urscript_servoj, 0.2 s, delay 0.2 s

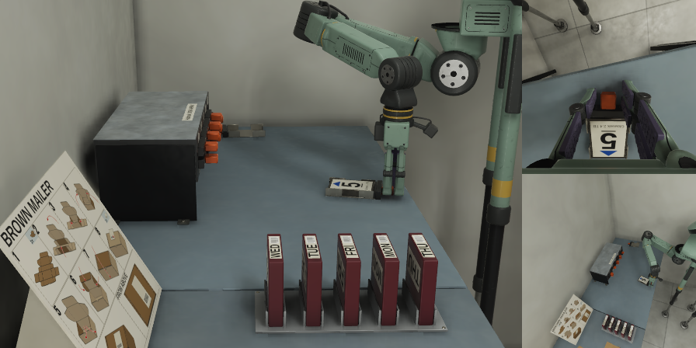R joints 5 106 -88 142 -78 78 -47, 343 273 27, 0 0 -100, -4 100 0, 39. Torso joints 618. Base. Camera 264 1783 549, 23 -92 -32, -97 -24 0
servoj([0.0959, 1.8582, -1.5369, 2.4808, -1.3620, 1.3663, -0.8122])
rq_move(172)
set_torso([0.618])
set_base([0.000, 0.000, 0.0000])

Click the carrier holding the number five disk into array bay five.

servoj([0.0979, 1.8498, -1.5636, 2.4818, -1.3904, 1.3558, -0.8151])
set_base([0.000, 0.000, 0.0001])
